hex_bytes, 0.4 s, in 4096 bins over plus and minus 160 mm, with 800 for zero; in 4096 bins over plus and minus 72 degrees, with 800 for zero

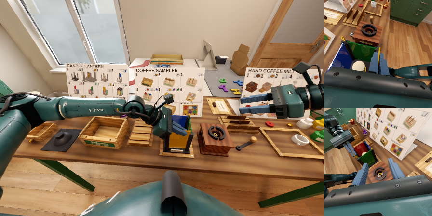R 291 242 296, -71 55 45, 53 0 85, 55. L 83 347 259, 82 57 -6, -7 0 -100, 3. Base. Camera 502, 0 65 76, 100 0 0

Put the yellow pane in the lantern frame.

80080080080080080081174F802884800800800FFA800800800
